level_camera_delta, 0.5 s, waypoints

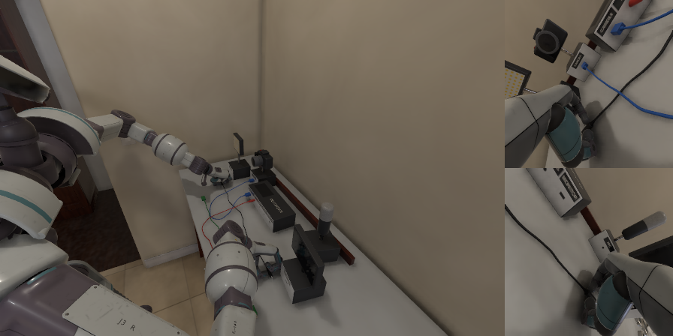R 65 803 541, 25 90 -35, 91 -9 41, 4, tips 23 40 133, 27 74 135, 9 55 93. L -195 802 1162, -8 90 42, -93 9 -36, 4, tips 24 -40 133, 27 -73 135, 9 -55 93. Base. Camera 805, 0 51 86, 100 1 0

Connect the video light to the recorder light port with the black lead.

R500504500499500500496t501503499i501494499m500500500 L500504501500500500496t501494498i501507498m500500498 B500500500
